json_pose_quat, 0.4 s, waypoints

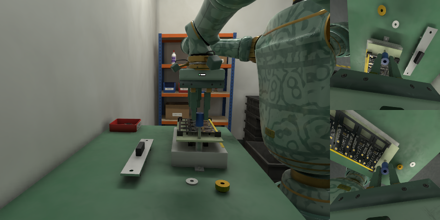R 390 -110 140, -1 0 -100, 66 -76 0, 20. L 406 114 141, 0 0 -100, 100 -7 0, 20. Base. Camera 498 654 249, 0 -99 -17, -100 0 0
{"right": {"position": [0.390, -0.110, 0.140], "rotation": [0.001, 0.937, 0.350, -0.004], "gripper": 0.020}, "left": {"position": [0.406, 0.114, 0.141], "rotation": [0.000, 0.731, 0.683, 0.000], "gripper": 0.020}, "base": [0.000, 0.000, 0.000]}

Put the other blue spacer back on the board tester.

{"right": {"position": [0.389, -0.111, 0.105], "rotation": [0.001, 0.937, 0.350, -0.003], "gripper": 0.014}, "left": {"position": [0.405, 0.114, 0.107], "rotation": [0.001, 0.731, 0.683, 0.000], "gripper": 0.014}}
